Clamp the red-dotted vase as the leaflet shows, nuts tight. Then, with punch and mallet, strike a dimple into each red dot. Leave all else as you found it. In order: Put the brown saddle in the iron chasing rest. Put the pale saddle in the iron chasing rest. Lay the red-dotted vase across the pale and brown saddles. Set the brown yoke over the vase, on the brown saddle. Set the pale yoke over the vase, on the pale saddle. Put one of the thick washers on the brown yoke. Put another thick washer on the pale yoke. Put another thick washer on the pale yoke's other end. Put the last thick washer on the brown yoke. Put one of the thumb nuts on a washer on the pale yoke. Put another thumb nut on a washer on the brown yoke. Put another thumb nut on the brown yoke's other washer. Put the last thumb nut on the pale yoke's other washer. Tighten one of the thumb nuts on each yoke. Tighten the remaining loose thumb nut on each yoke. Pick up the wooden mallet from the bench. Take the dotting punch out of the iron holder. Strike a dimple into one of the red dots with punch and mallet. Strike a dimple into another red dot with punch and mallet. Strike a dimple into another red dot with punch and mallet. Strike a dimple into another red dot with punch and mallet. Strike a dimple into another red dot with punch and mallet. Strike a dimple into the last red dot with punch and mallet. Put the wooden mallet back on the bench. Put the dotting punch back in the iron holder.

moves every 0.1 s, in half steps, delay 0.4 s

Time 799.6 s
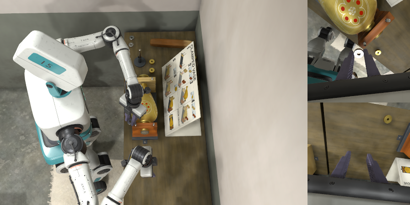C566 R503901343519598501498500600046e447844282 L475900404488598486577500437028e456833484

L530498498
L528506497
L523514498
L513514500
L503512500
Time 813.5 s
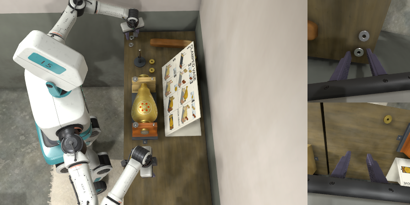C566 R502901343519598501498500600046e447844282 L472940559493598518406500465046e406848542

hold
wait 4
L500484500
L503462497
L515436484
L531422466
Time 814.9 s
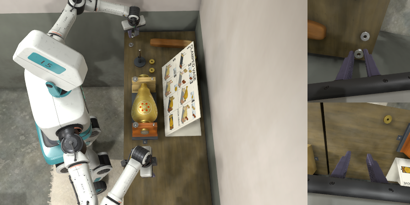C566 R502901343519598501498500600046e447843282 L475929555494598518406500465028e407844541

L559454401
L547452397e554472456
L536452392
L524454388
L512456386
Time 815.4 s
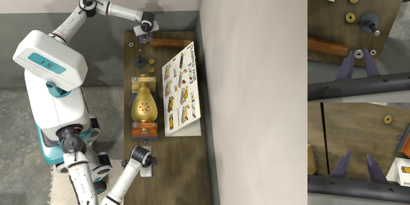C566 R502901343519598501498500600046e447843282 L494914532493598518406500465028e425838532

L503458384
L499464383
L497484392
L498502411
L497520443
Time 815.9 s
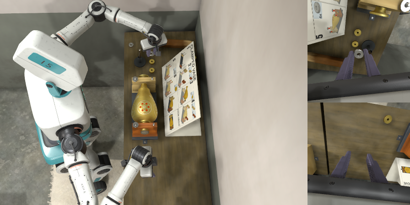C566 R502901343519598501498500600046e447844282 L502901502493598518406500465028e437832520

L499528473
L501520493
hold
hold
hold
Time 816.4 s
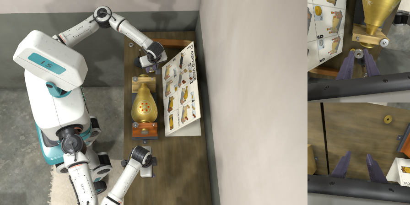C566 R502901343519598501498500600046e447844282 L501899476493598518406500465028e445831509

L506498487
L511498473
L511506473
L509514479
L505516491
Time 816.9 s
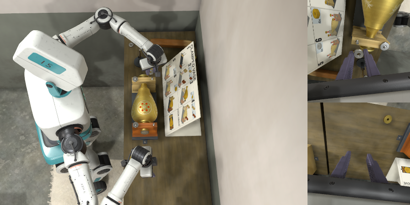C566 R502901343519598501498500600046e447844282 L501901475493598518406500465028e445831509

L501514496
L500512500
L499514502
L499514502
L500512500
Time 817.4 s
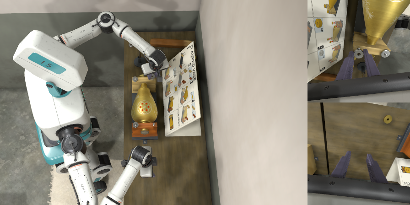C566 R502901343519598501498500600046e447844282 L503903470493598518406500465028e448832504

hold
hold
hold
L500508500
L500514500500500500514
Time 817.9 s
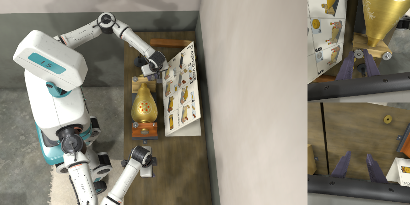C566 R502901343519598501498500600046e447844282 L503907470493598518406500465028e449834504

L500512500
L500506500
hold
hold
L500500500
hold
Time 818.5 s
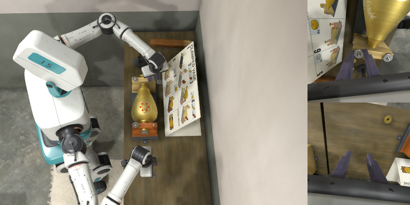C566 R502901343519598501498500600046e447844282 L503909470493598518406500465028e449835504

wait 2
L500482500
L500464503500502500504
L501452518499508502500
L500452541496520505500
L499470574490536510500
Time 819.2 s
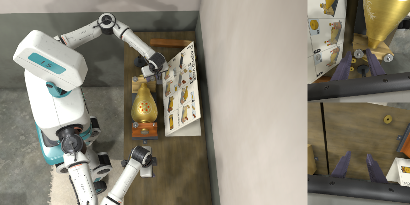C566 R502901343519598501498500600046e447844282 L503909470493598518406500465042e449836504

L498494604486550511500
L497514618486558511500
L493524620486562511500
L481530616484564510500
L468530613482564509500e457512547
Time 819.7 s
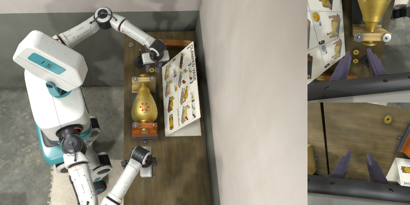C566 R502901343519598501498500600046e447844282 L503898482492599514401494485046e445831509

L453530609484564507500e447514550
L443528603482564506500e443516549
L429530594482562506500e435518548
L421532588482560503500
L419548578483558502500
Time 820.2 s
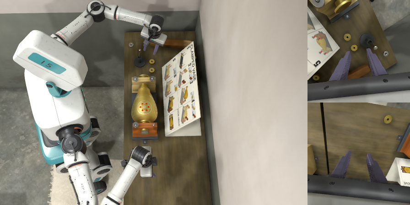C566 R502901343519598501498500600046e447843282 L498905514487599504411487543046e434836524

L426562569485552503500
L444582553487538503500
L464592535492526501500
L479576519497514500500
L494548508500506500500
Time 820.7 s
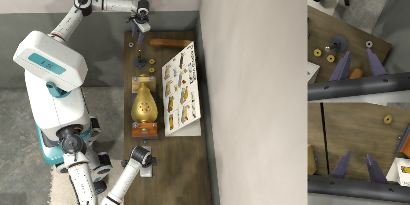C566 R502901343519598501498500600046e447844282 L479916539484599496449496586046e416842537

L499522502
L501508498
hold
hold
L499512502
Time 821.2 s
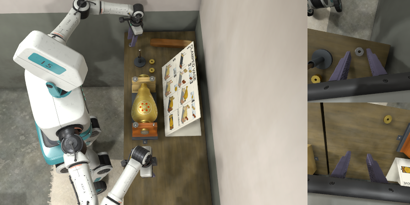C566 R502901343519598501498500600046e447844282 L472935546482598493465500594046e412850539

L497524503
L499528502
L500524500500500500460
L498516499500500500460
L500508500501500498460
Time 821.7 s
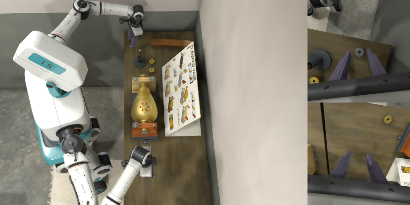C566 R502901343519598501498500600046e447844282 L471938546482598493464500593046e412852539

L500502500501500498466
L499502502500500500500
hold
L500502500
hold
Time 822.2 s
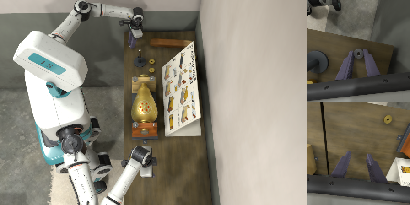C566 R502901343519598501498500600046e447844282 L471941546482598493465500594028e412854539

hold
L500484500
L500462497
L501428486501494498500
L501406467501488498500
Re500498500 L499404440501478498500e480456509
L500416415501470498500
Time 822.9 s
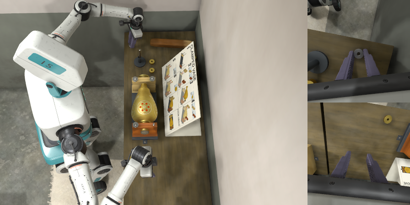C566 R502901343519598501498500600046e447844282 L471940546482598493465500594028e412853539

L501432398503464500500
L501444388501458498500
L502456380501456498500
L503464379501456498500
L507468377500454497500e527478489
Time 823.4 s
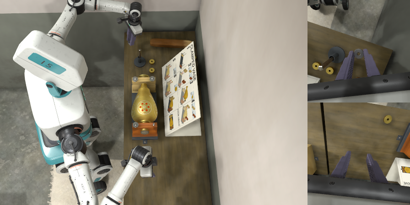C566 R502901343519598501498500600046e447844282 L471918534486599493450499587028e406843542

L510470377500454497500
L514468378500454497500
L521468378498454499500
L527468381497454497500
L532468381497452497500
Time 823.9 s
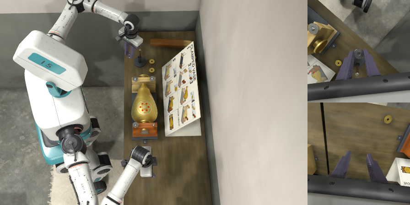C566 R502901343519598501498500600046e447844282 L471906502491599491420498560028e409838540

L538468384497452497500e573470441
L545468384497454497500e571468434
L549470388497454497500e568468426
L554470389497454497500
L557472392494454498500
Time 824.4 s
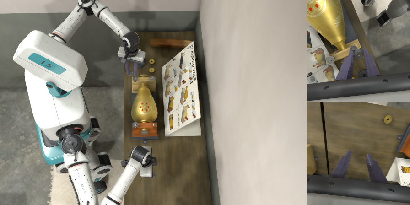C566 R502901343519598501498500600046e447844282 L476897468498599489402500520028e426832530

L560478391494454498500
L561492393494454498500
L560508394494456498500
L549536414495464496500
L538558438495474496500
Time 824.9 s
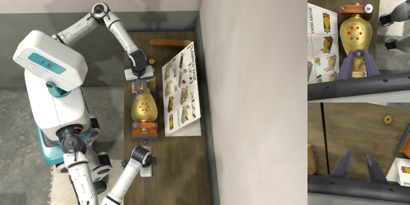C566 R502901343519598501498500600046e447844282 L489889437504599487403501477028e444824508

L522558466495484496500
L509546489
L502526501
hold
hold
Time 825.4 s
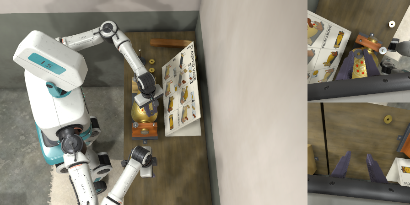C566 R502901343519598501498500600046e447844282 L503896410510598485418500443028e455828483

hold
L501498486
L505498471
L504506470
L503512477
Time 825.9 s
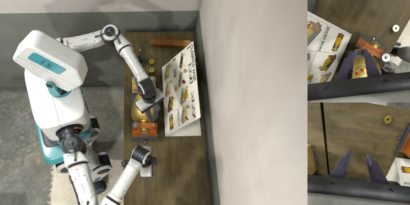C566 R502901343519598501498500600046e447844282 L504901409511598484419500442028e455829483

L502514488
L501512496
L500514500
L499516502
L500514500
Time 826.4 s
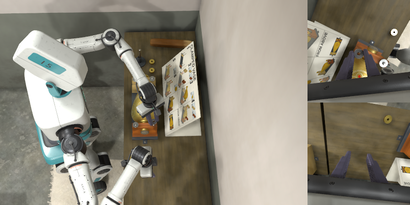C566 R502901343519598501498500600046e447844282 L504902403511598485419500442028e456831477

L500510500
L500506500
hold
hold
hold
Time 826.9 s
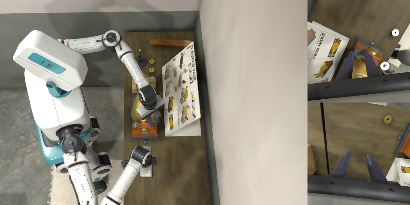C566 R502901343519598501498500600046e447844282 L504906403511598485419500442028e457832477

L500506500
L500514500500500500514
L500514500
hold
L500502500
hold
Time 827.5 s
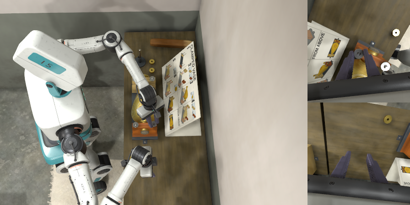C566 R502901343519598501498500600046e447844282 L504907403511598485419500442028e457833477

hold
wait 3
L500482500
L499464504500500500504
L494448526502500501500
L488442552503500503500
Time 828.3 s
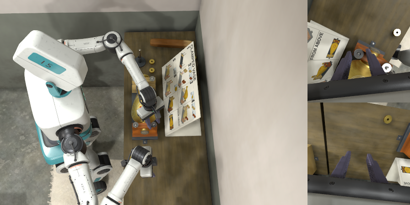C566 R502901343519598501498500600046e447844282 L504909403511598485419500442042e457834477

L482446583503500503500e477460566
L476454606505500504500
L473462619505500507500
L473468622505500507500
L474474621506500505500
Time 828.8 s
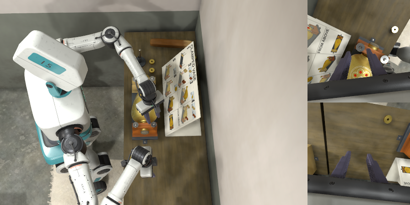C566 R502901343519598501498500600046e447844282 L503899409511598486419500442046e455828482

L473480612506500505500
L480486585
L488492552503500503500
L495496525503500503500
hold
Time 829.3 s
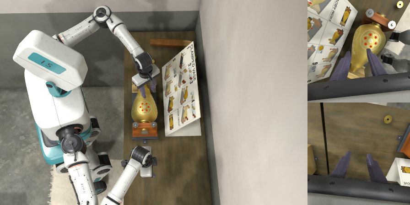C566 R502901343519598501498500600046e447843282 L497888441508599490419500442046e445822506

hold
hold
B500500499
B500500489
B500500472
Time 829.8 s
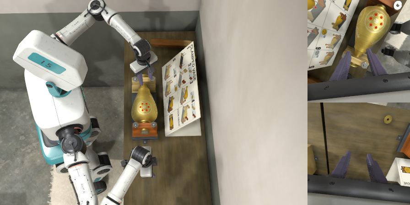C566 R502901343519598501498500600046e447843282 L494886454506600492419500442046e439822514

R500500497 B500500456
L500500497 B500500451
L500500497 B500500457
B500500472
L500500503
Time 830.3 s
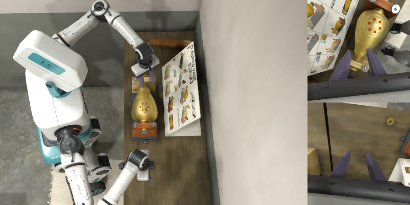C566 R497901335519598499505500600046e437843277 L498886446505600492415500448046e447822510

R500500503
L500500503
hold
hold
hold
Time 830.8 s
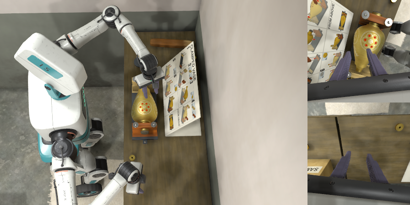C566 R490901325519598498514499599046e425843274 L501886435504600492410500456046e456822504

hold
L495502516500496497503
L489504540499492494500
L482506573498488490500
L478510600497482487500
L475512614497478485500
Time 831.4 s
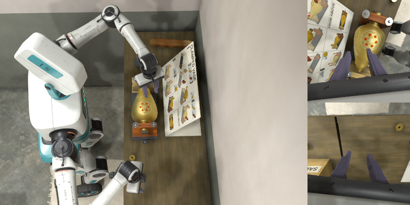C566 R490901326519598498514500599046e426843274 L501886436504600491410500456046e456822504

L477512620495478483500
L483512623494476482500e389526583
L489514625494476482500
L497514624492474481500
L507514624491472480500
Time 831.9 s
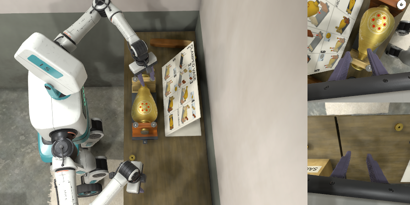C566 R490901326519598498514500599046e426843274 L496888457516598491418508444049e441825525

L524514623488472480500
L544514618486470479500
L568516604486470476500
L589514587485472477500
L610512561485476477500e542498493
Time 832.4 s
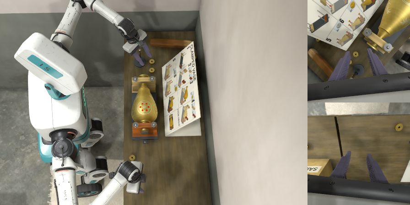C566 R490901326519598498514500599046e426843274 L495892491536592489436516425049e410835543

L625512537485478480500e570494487
L630512520487480481500
L629522512487482484500
L627534508487484484500
L621548506487486484500
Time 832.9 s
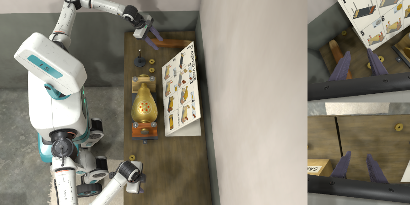C566 R490901326519598498514500599046e426844274 L516896517557581488461514409049e405840545

L607566504489488486500
L590584503490490487500
L566598502493492489500
L544602500495494493500
L524582496
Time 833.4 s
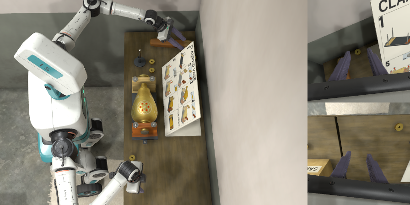C566 R490901326519598498514500599046e426843274 L550904521570571488477505403049e429845536

L511556493
L505526494500500497500
hold
hold
hold
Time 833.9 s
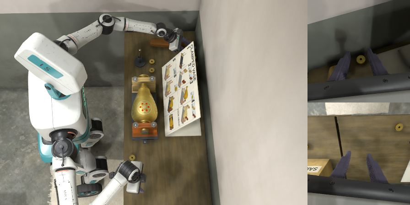C566 R490901326519598498514500599046e426843274 L565928522575565488484500401049e443863523

hold
hold
L498508499
L498518499499500502500
L500528500
L501530498
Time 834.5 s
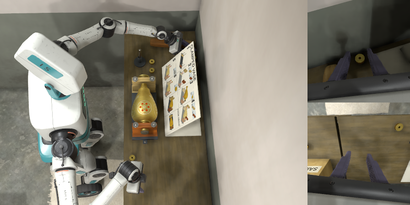C566 R490901326519598498514500599046e426843274 L566932522576564488484500401049e444865521

L501528498
L502518501500500500460
L500512500500500500460
L499506502500498500460
hold
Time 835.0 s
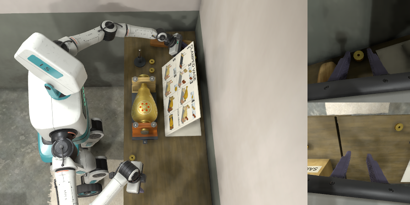C566 R490901326519598498514500599046e426843274 L566938522575565487484500401049e445870518

L500498500
hold
hold
L500500500500500500469
hold
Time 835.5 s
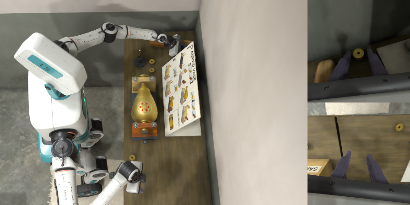C566 R490901326519598498514500599046e426843274 L566940522575565488484499401049e445871517

hold
R496508512500500503500 L500480500
R490520525501500506500 L497458500500502500500
R482538547503500513500 L473436501502508501500
R476552568503502518500 L442428499503516505500
R470562581501502521500 L408432500502524510500
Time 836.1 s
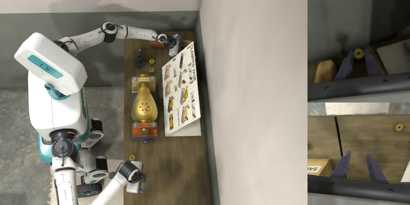C566 R490901326519598498514500599046e426843274 L566939522575565488484499401031e445871517

R468566587502500523500 L384444497502532510500
R467566589505500522500 L373454492502538510500e399466558
R468564587504502521500 L371456481502540510500e405468544
R470562581504502521500 L382456456501546508500e424474531
R474556574502500520500e564528554 L394454427498550506500
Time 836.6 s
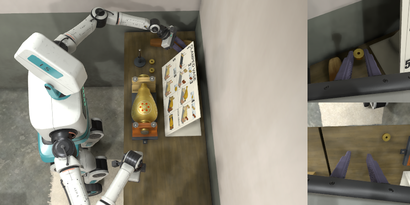C566 R485915343503600499515500599046e441845278 L551922522570568480472501404031e433859532

R480540556501500514500 L413452401496550502500
R488524534502500507500 L431450385494550501500
R493512515 L450454374493548499500
L464454370491544495500
L472458372489540494500
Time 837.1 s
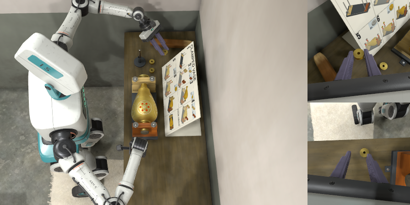C566 R477931365483599502516501599046e462853292 L519910511553573456436500423031e410851544

L479462383491536492500
L486472409492526494500
L494482441494516495500
R500500500 L499490473496508499500
L501496493
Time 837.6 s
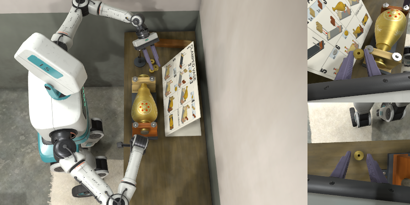C566 R476933368482598503516500599046e466854296 L507899478533568434411499455031e411850543

hold
hold
L492510507
L486518511
L487524513
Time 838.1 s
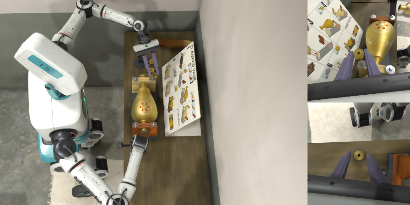C566 R476933368482598503516500599046e466854296 L505895467527565428406499465031e417851542

L492524507
L497520503
L499514502
L500512500
L500512500
